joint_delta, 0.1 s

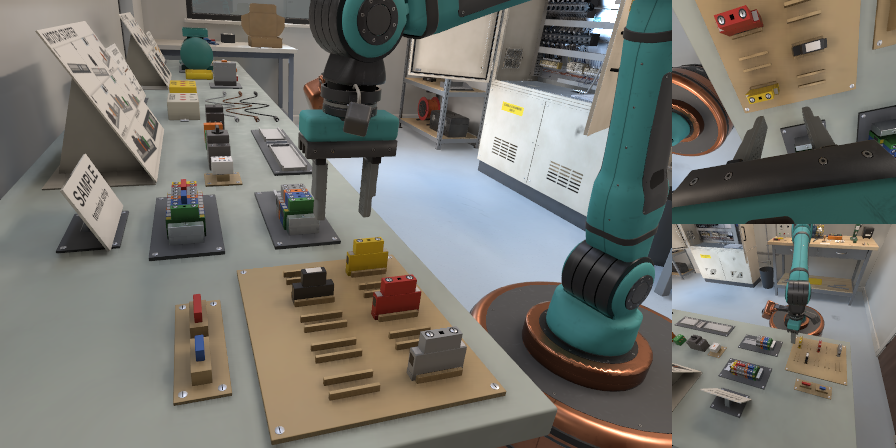R joints -1 6 100 -1 73 101, 713 9 83, 0 -1 -100, 99 -17 0, 50. Camera 973 490 312, -42 -80 -42, -90 44 5

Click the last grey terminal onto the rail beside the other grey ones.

R445506493504502554500
